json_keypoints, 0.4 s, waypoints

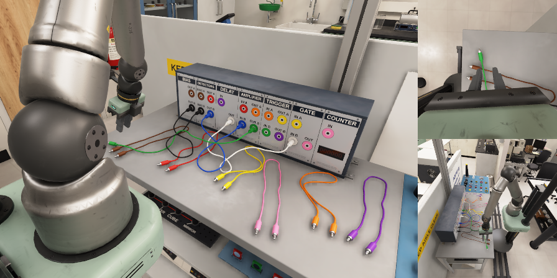R 344 319 902, -5 37 -93, 99 14 0, 24. Base. Camera -78 -336 1306, 69 50 -53, 59 -81 1
{"arm": {"points": [349.9, 274.2, 1013.1, 322.4, 315.5, 901.6, 365.7, 321.5, 901.7]}, "base": [0.0, 0.0, 0.000]}

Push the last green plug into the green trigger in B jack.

{"arm": {"points": [329.7, 313.9, 987.6, 297.9, 352.5, 876.4, 340.2, 363.2, 876.6]}, "base": [0.0, 0.1, 0.000]}
